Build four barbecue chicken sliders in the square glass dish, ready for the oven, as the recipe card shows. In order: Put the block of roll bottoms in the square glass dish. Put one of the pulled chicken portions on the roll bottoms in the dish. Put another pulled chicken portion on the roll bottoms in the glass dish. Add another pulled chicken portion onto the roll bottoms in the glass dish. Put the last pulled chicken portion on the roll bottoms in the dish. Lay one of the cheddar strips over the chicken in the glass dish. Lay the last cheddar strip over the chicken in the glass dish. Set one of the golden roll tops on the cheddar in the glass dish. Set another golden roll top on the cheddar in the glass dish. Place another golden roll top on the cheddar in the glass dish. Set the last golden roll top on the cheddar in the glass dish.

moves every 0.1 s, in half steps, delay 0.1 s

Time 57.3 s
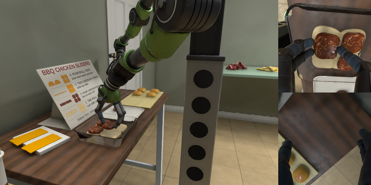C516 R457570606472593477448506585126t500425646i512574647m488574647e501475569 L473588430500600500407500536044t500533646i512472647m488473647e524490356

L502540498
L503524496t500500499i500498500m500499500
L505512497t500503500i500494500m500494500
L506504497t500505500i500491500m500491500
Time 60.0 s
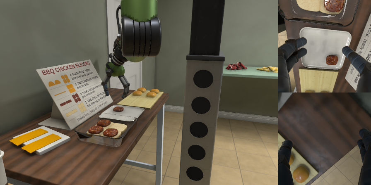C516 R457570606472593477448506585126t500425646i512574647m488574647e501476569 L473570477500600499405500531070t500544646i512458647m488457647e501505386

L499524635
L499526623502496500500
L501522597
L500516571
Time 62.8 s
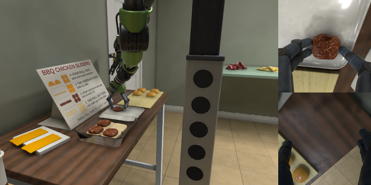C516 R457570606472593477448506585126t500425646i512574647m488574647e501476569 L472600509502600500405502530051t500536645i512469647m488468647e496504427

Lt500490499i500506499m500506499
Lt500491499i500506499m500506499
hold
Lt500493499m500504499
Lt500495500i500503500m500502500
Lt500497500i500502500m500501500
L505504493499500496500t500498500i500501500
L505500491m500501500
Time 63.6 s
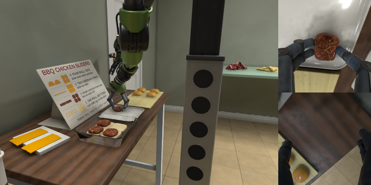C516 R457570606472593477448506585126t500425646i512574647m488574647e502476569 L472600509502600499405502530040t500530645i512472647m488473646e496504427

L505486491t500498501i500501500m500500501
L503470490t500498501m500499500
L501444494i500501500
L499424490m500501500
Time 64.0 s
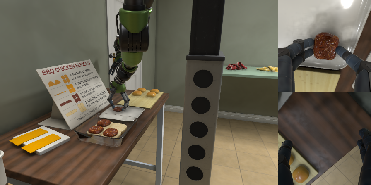C516 R457570606472593477448506585126t500425646i512574647m488574647e502476569 L473598508504600499405504530043t500531646i512472647m488471647e497505425

L504404474
L505394452
L509400422500502500500
L510418396
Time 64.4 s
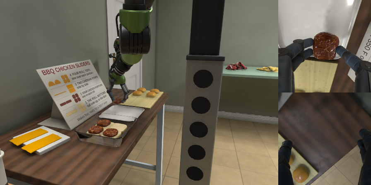C516 R457570606472593477448506585126t500425646i512574647m488574647e502476569 L473585505504600499405504530043t500531646i512471647m488471647e497506417

L513442377500504502500
L515462365
L516478359500504502500
L516490357500504502500
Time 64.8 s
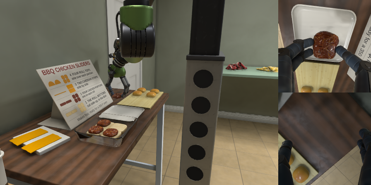C516 R457570606472593477448506585126t500425646i512574647m488574647e502476569 L474574488503600499405503532043t500531646i512471647m488471647e500507397

L516500357
L516508359500504502500
L515514367
L513516379
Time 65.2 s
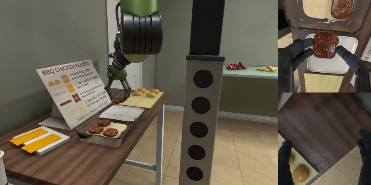C516 R457570606472593477448506585126t500425646i512574647m488574647e501476569 L477573465502600500406502534043t500531646i512471647m488471647e502502375

L511514405500502502500
L510510429
L506506458
L503504478
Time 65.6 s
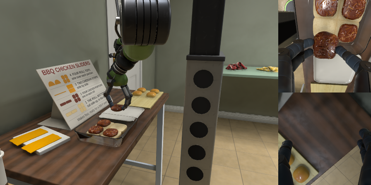C516 R457570606472593477448506585126t500425646i512574647m488574647e501476569 L479575448501600499406501535043t500531646i512471647m488471647e504496360

hold
hold
hold
hold
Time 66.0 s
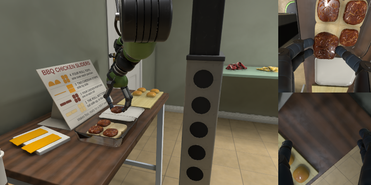C516 R457570606472593477448506585126t500425646i512574647m488574647e501476569 L479576446501600499406501535043t500531646i512471647m488471647e504495358

L502514498
L502532498
L502556500502500502500
L502570500
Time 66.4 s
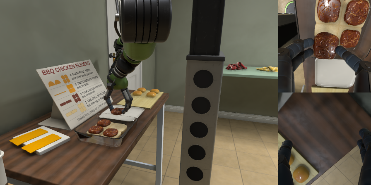C516 R457570606472593477448506585126t500425646i512574647m488574647e501476569 L479579446501600499406501535043t500531646i512471647m488471647e504495358

L502572500
L500566498
L502552498
L503540496m500501499
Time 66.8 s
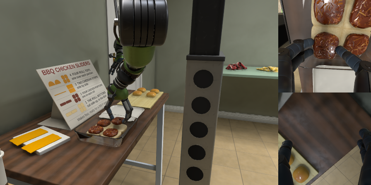C516 R457570606472593477448506585126t500425646i512574647m488574647e501476569 L479590446500600500406500535043t500531646i512471647m488471647e503497362

L505524497t500501500i500499500m500499500
L507512495t500504500i500495500m500495500
L509504495t500507500i500492500m500493500
L509500495
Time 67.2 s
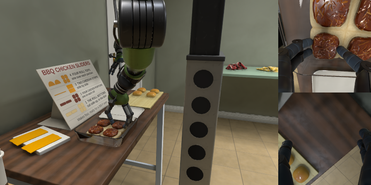C516 R457570606472593477448506585126t500425646i512574647m488574647e501476569 L479594446500600500406500535049t500534646i512468647m488468647e502498364

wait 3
Lm500499500
hold
hold
L500482498502502500500
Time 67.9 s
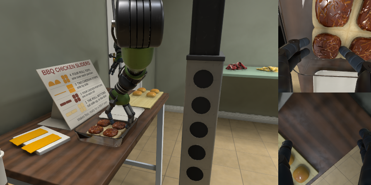C516 R457570606472593477448506585126t500425646i512574647m488574647e501476569 L480594446500600500406500535058t500538646i512463647m488463647e501498363

L500462498
L501434496
L497416494500498500500
L480400487498488498500
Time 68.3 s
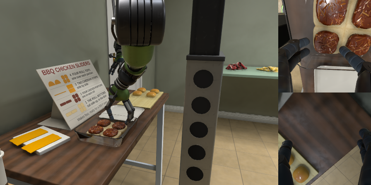C516 R457570606472593477448506585126t500425646i512574647m488574647e501476569 L480588446500600501407500536058t500538646i512463647m488463647e501497361

L457398474497478494500t500496500i500504500m500504500
L435416463497466490500t500492500i500507500m500507500
L420442452498458488500t500496499i500503499m500503499
L410466449498454488500t500497500i500503500m500503500
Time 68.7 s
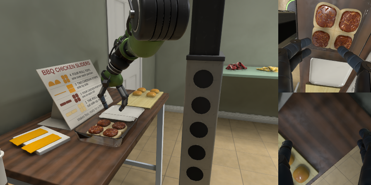C516 R457570606472593477448506585126t500425646i512574647m488574647e501476569 L473573442504600500403504524049t500533646i512467647m488467647e511494358

L406480449498452488500t500495500i500505500m500505500
L402488448500450488500
L403492446500450488500i500505500m500505500
L403496444500450488500t500496499i500503499m500503499
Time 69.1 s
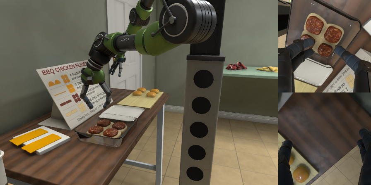C516 R457570606472593477448506585126t500425646i512574647m488574647e501476569 L458569434512599501401512497040t500528646i512472647m488472647e529496372

L405498444502450488500t500499500i500501500m500501500
L405502444502452488500i500501500m500501500
L405504444504452488500
L405506444504452488500
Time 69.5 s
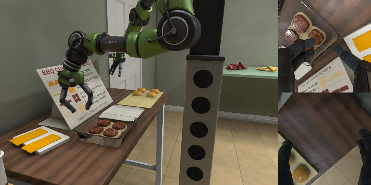C516 R457570606472593477448506585126t500425646i512574647m488574647e501476569 L443569426518598507406520470036t500527646i512474647m488474646e529501390

L405510444504450488500
L405512444506450489500
L405514444506450489500
L405516444508452489500
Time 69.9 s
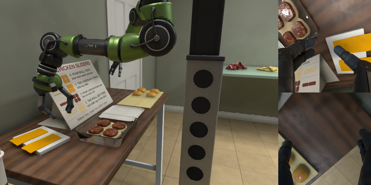C516 R457570606472593477448506585126t500425646i512574647m488574647e502476569 L427571417522596516420527447036t500527646i512474647m488474646e516506401

L407518445508452489500
L412520447507454491500
L420520451507458493500
L437516459507466495500
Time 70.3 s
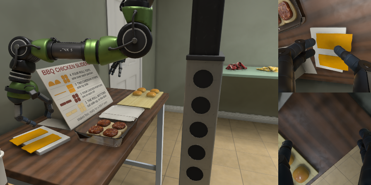C516 R457570606472593477448506585126t500425646i512574647m488574647e502476569 L412574409523594526438535429036t500527646i512474647m488474646e499507404

L454512469505474497500
L472506482
L487502490
hold
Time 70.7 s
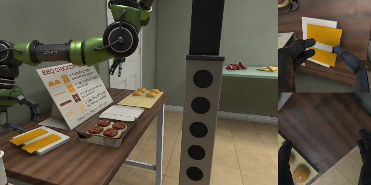C516 R457570606472593477448506585126t500425646i512574647m488574647e502476569 L405576405521592532450538422036t500527646i512474647m488474646e488507404

hold
hold
L498514498
L496532497
L494556497
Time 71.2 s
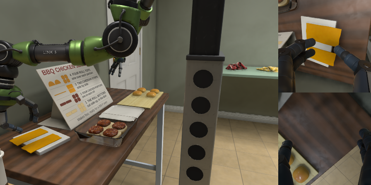C516 R457570606472593477448506585126t500425646i512574647m488574647e502476569 L404576405520593532450538422036t500527646i512474647m488474646e487507404

L493574495
L495584495
L496584497
L498572500
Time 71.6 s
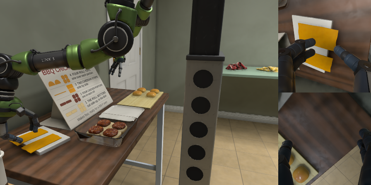C516 R457570606472593477448506585126t500425646i512574647m488574647e502476569 L403587404521592532450538422036t500527646i512474647m488474646e484506404

L502558500
L504538503
L507524507
L509512511
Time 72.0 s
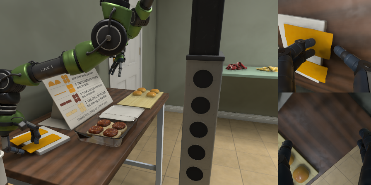C516 R457570606472593477448506585126t500425646i512574647m488574647e502476569 L403597405521593532450538422036t500527646i512474647m488474646e480505404

L511504512t500497500i500503500m500503500
L509502509t500497499
L507500505t500494498i500505499m500505499
L504496501t500492498i500506499m500506499
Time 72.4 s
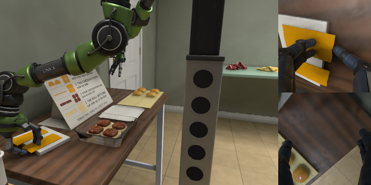C516 R457570606472593477448506585126t500425646i512574647m488574647e502476569 L404599406520593531450537422032t500525645i512476647m488476646e481505404

L502494498t500495499i500504499m500504499
L502492498t500494499i500505499m500505499
L502492498t500498500i500502500m500502500
L500492498t500502502i500501501m500500501
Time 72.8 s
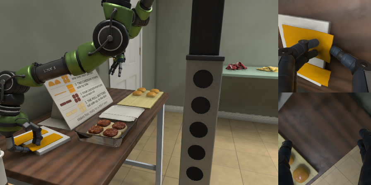C516 R457570606472593477448506585126t500425646i512574647m488574647e502476569 L404598407520593532450538422019t500518643i512481645m488481645e481506404

L500492498t500500502i500502501m500502501
Li500503501m500503501
Lt500496500i500504500m500504500
Lt500496500i500505500m500504500
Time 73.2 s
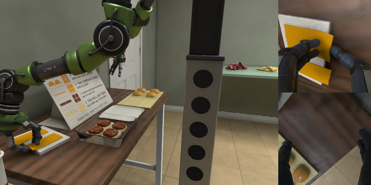C516 R457570606472593477448506585126t500425646i512574647m488574647e502476569 L404597407520593532450538422017t500517645i512484646m488483646e482506404

Lt500496500i500505500m500505500
Lt500496500i500505500
Lt500496500i500505500m500505500
Lt500496500i500505500m500505500
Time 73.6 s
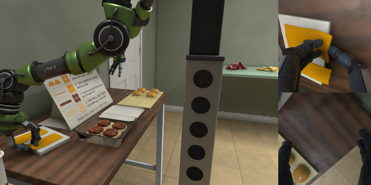C516 R457570606472593477448506585126t500425646i512574647m488574647e502476569 L404597407520593532450538422007t500513645i512489647m488488646e482506404

Lt500496500i500505500m500505500
Lt500496500i500505500m500505500
Lt500495500i500506500m500505500
Lt500495500i500506500m500506500
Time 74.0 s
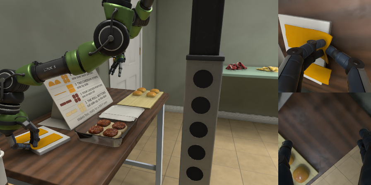C516 R457570606472593477448506585126t500425646i512574647m488574647e502476569 L404597407520593532450538422000t500509646i512494647m488493647e482506404

Lt500498499i500504499m500504499
Lt500493497i500507497m500506497
L502488500t500489495i500510496m500508496
L504470501t500487495i500511495m500510496
L507448505
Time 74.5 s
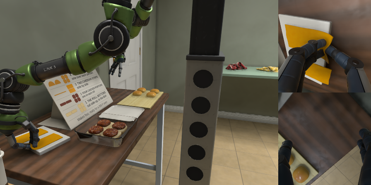C516 R457570606472593477448506585126t500425646i512574647m488574647e502476569 L404597407520593532450538422000t500508646i512495648m488495647e482506404

L511430510
L518414519500502500500
L522400529
L526388534
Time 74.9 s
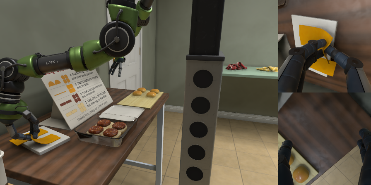C516 R457570606472593477448506585126t500425646i512574647m488574647e502476569 L405587408520593531449537422000t500508647i512495648m488495648e487507404

L527376536500500500500
L535372535
L547370537500498498500
L571388538502496498500
